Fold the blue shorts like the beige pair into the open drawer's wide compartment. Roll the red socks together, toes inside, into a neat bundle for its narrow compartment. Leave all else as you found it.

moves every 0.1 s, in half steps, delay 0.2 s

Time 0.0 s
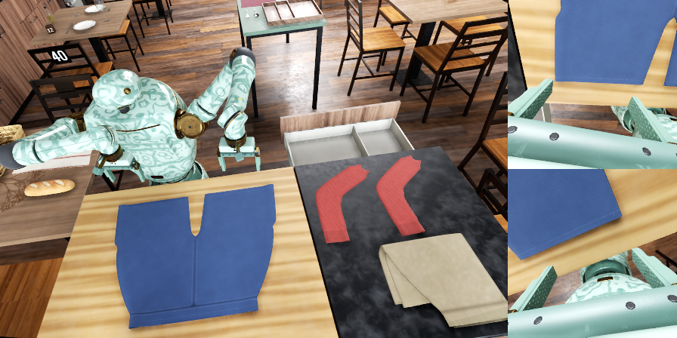C548 R359714440500600500400500507110e288659427 L470698432499600500400499507110e477635504

hold
L515496496498494499500e511510501
L540494487495486497500e525528499
L561492481492478494500e533536496
L572492476490474493500e525526495
R499498502 L580488475490472493500e512512490
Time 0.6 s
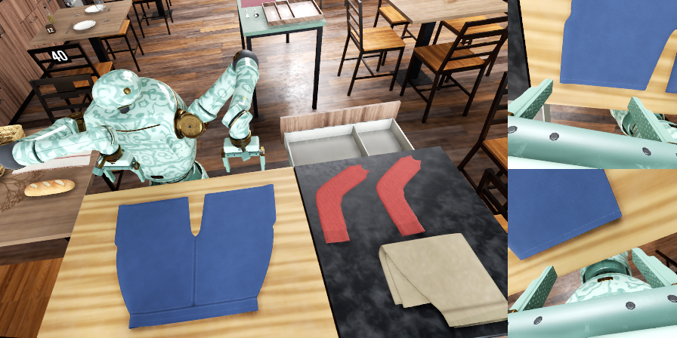C548 R359714440500600500400500507110e288659427 L474697430500600498400500502110e480637504

L585488473491470491500e507506486
L590488472489468490500
L596486470487466489500
L596486470487466489500
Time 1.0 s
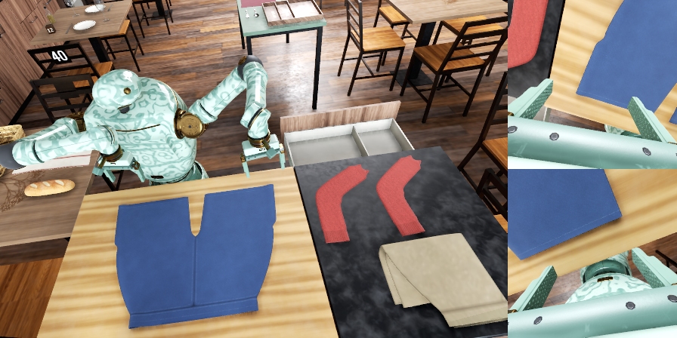C548 R359714440500600500400500507110e288659427 L491696425506600492402505481110e483641501

L596486470487466489500
L594486469487466489500
L590486472487468489500
L588486472489470490500
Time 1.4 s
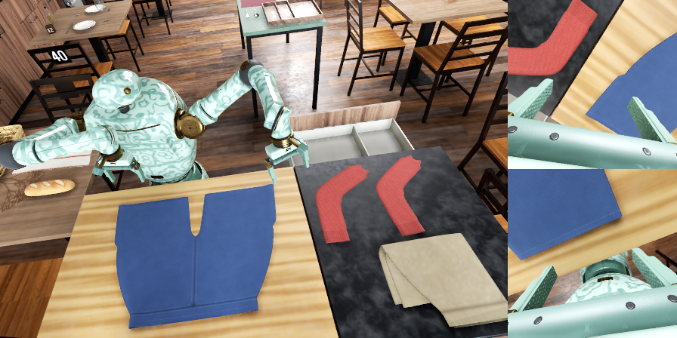C548 R359714440500600500400500507110e288659427 L515693417517598486412508453110e485642495

L582488474488472492500
L574488477488474492500
L566488480491476491500
L545492487495484493500
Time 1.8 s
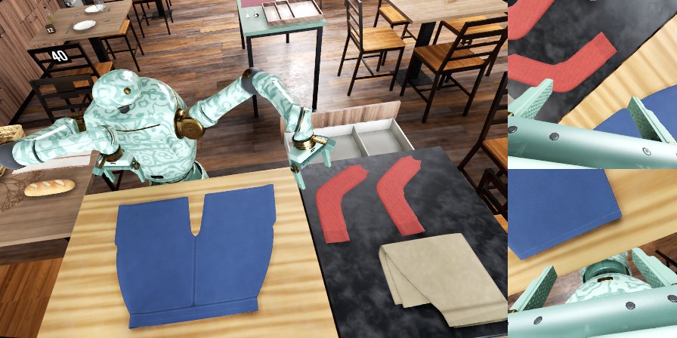C548 R359714440500600500400500507110e288659427 L533690411526595483426508434110e487644486

L519496494
hold
L498496499498500499500
hold
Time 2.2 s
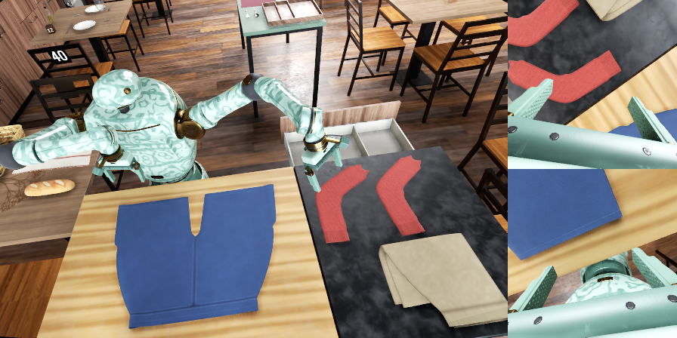C548 R359714440500600500400500507110e288659427 L541689408530594483433509427110e487646479

L502496505498494499500
L505496516497486501500
L506494523498480504500
L506494528498476504500
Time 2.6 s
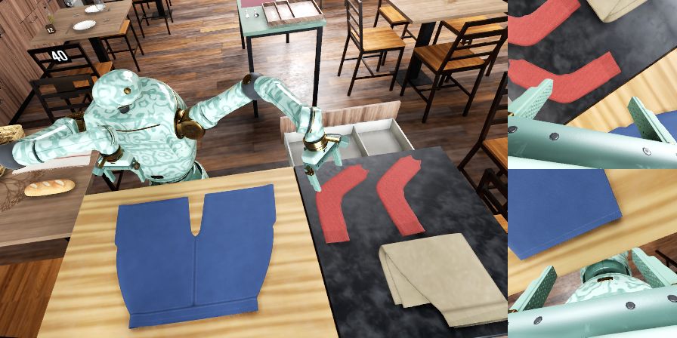C548 R359714440500600500400500507110e288659427 L541689409531594483435508424110e487646480

L508494529499472502500
L507492530496472503500
L508492533496470503500
L509492536498468504500e501502512
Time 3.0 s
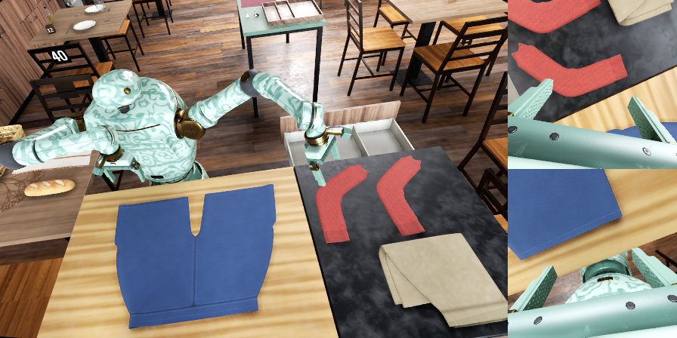C548 R359714440500600500400500507110e288659427 L543688415532594488451505413110e486644481

L509492536498466504500e504504511
L509494536498466504500e500500509
L508492538498466504500e502502510
L508492538496466504500
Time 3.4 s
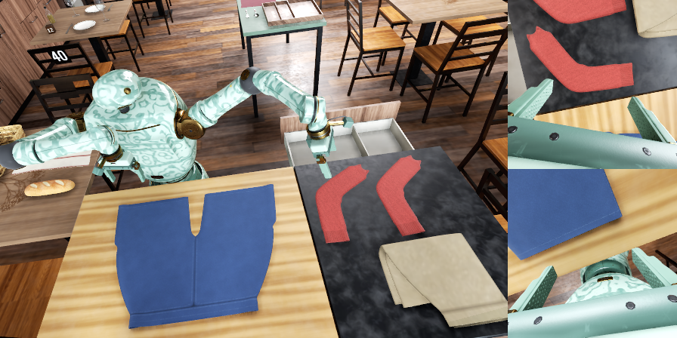C548 R359714440500600500400500507110e288659427 L545686422532595494474502403110e485643484

L510494538496464504500e500500509
L510492538498464504500e503504508
L508492538498464504500e504504506
L508492538496464503500e504506509
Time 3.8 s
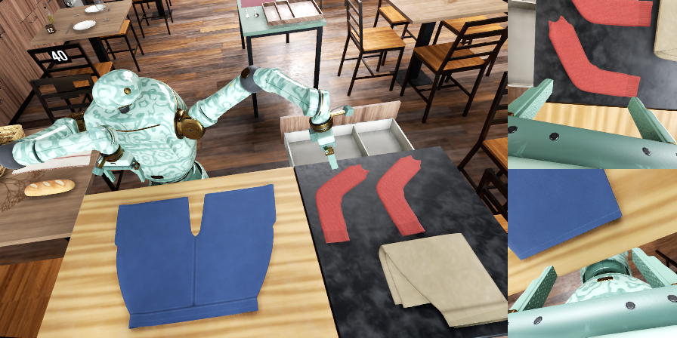C548 R359714440500600500400500507110e288659427 L547685431529596499501499400110e486643486

L509492536496466503500e502504505
L509494536498468504500e501502503
L507494535498468504500e504504504
L506492532498470504500e506508505
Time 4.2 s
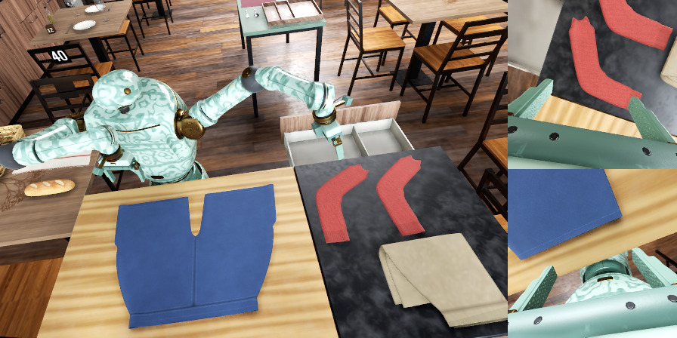C548 R359714440500600500400500507110e288659427 L549684437527596504525497403110e486644488

L505492530498472504500e507510504
L506494528496474503500e504506502
L505496525496476503500e502504501
L504496524499478502500e504506502
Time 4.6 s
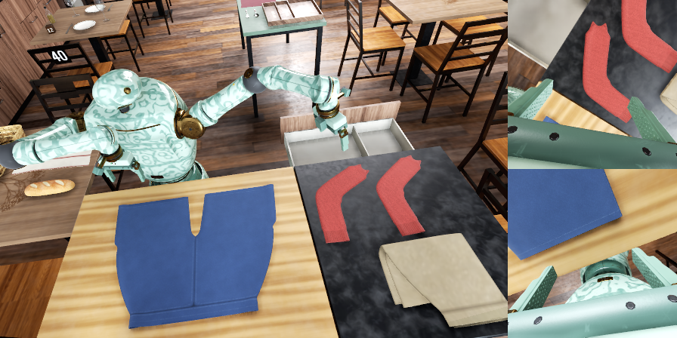C548 R359714440500600500400500507110e288659427 L551682445522597508549496413110e488646489

L503496517499484502500e506506501
L501498507
hold
hold
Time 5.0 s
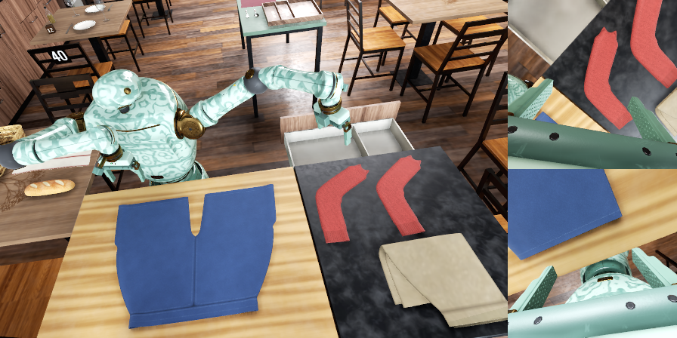C548 R359714440500600500400500507110e288659427 L552682449519598510561496421110e488647490

hold
B500499506
B501497521
B502494538
B503493547
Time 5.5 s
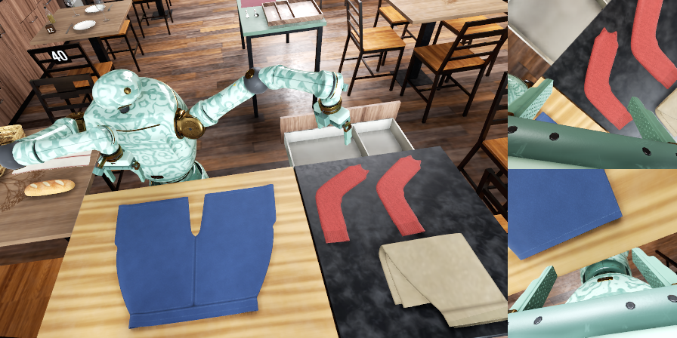C548 R359714440500600500400500507110e289659427 L552682450519598510561496421110e489647491

B503493546
B502495535
B501498517
hold
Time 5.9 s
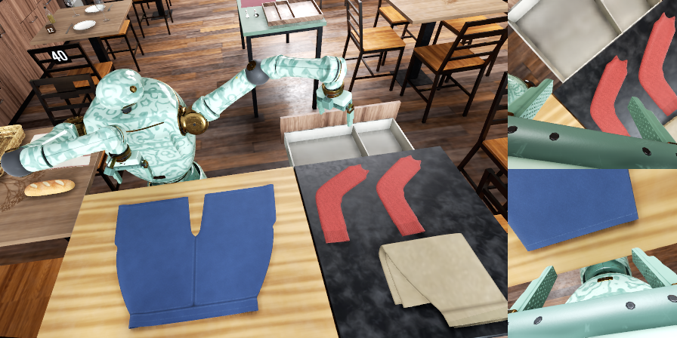C548 R368714439500600500400500494110e300659417 L558682474518598512571496429110e489647506

hold
hold
hold
hold
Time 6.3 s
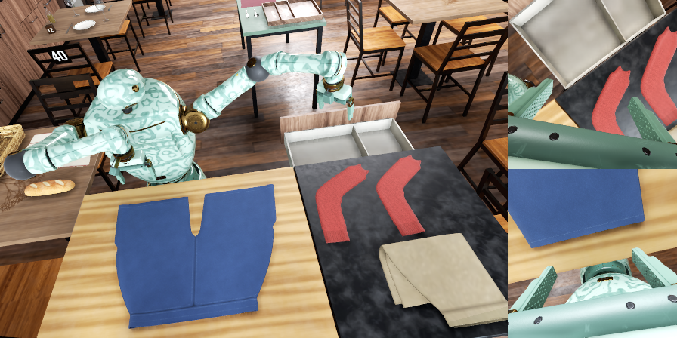C548 R370714439500600500400500491110e303659415 L559682480517598513573496432110e489647510

L499500502500502500500
L501506503499506502500
L503514504499512502500
L507522504499520502500
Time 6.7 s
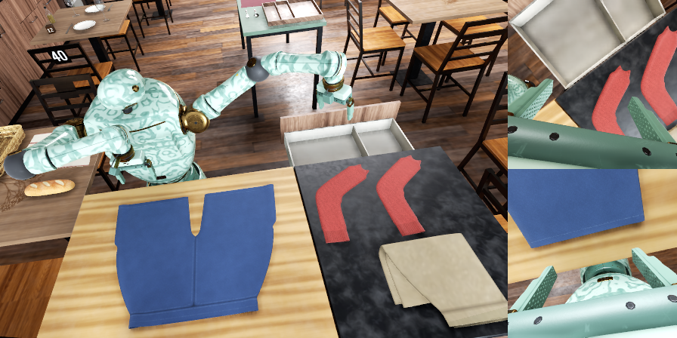C548 R370714439500600500400500491110e302659415 L559682480517598513572496431110e489647510

L508528502498528504500
L507536499498534504500
L508542493498540504500
L508544484498548504500
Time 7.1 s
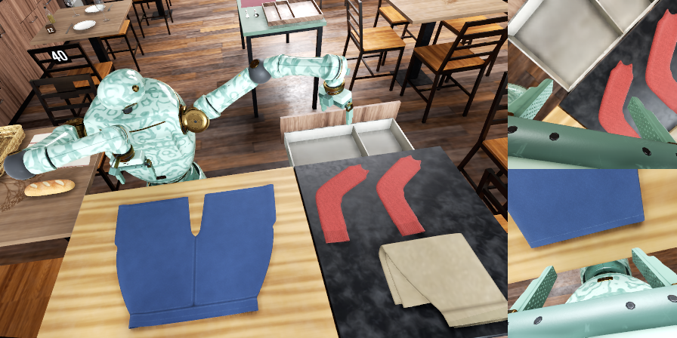C548 R370714439500600500400500491110e302659415 L560688480517598508559497419110e491651513

L507548472497556501500
L507548459495564497500
L505542442495572493500e522560500
L500534424495576488500e520562492
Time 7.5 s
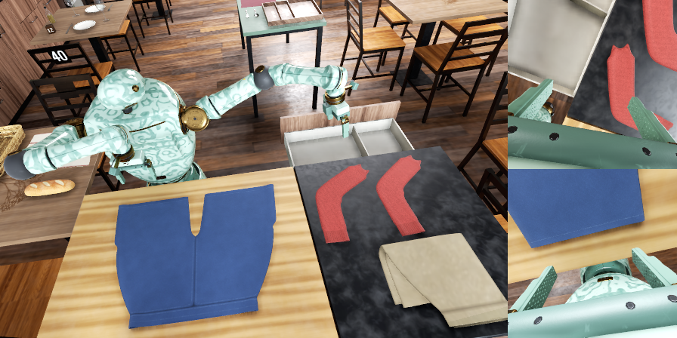C548 R370714439500600500400500491110e302659415 L562697476517599501529496404110e495660517

L495522408493580483500e520560483
L490506394492584476500e518556473
L472496363489586472500e515558456
L433498312483580480500
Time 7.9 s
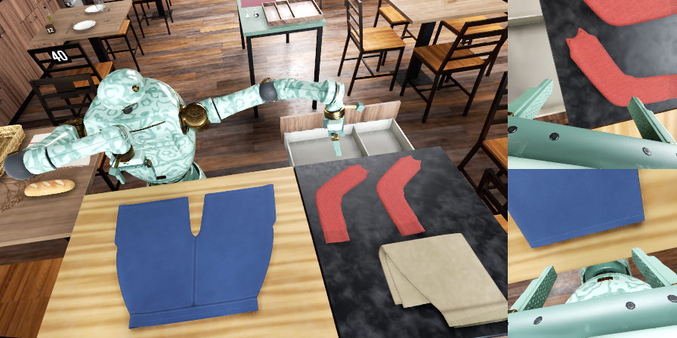C548 R370714439500600500400500491110e302659415 L561704457523596482463491408110e499674515

L381496268475574492500e511548394
L335494263475562505500e501536377
L307494287482546513500e488516373
L295494316493532514500e474502373
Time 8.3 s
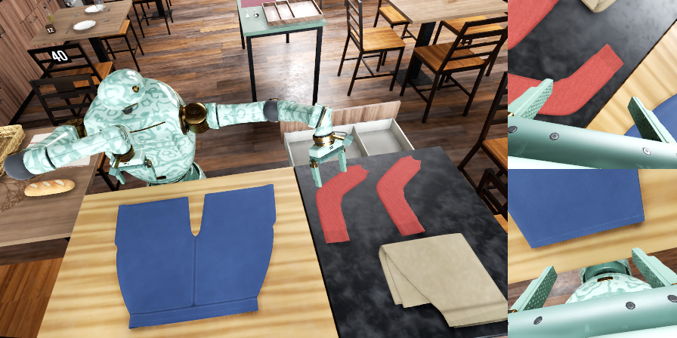C548 R370714439500600500400500491110e302659415 L542704413515589456417487446110e503686498

L293494347501526507500e463492378
L291488373500522500500e454486387
L289480399499520497500e446476394
L295476422499520493500e438468404
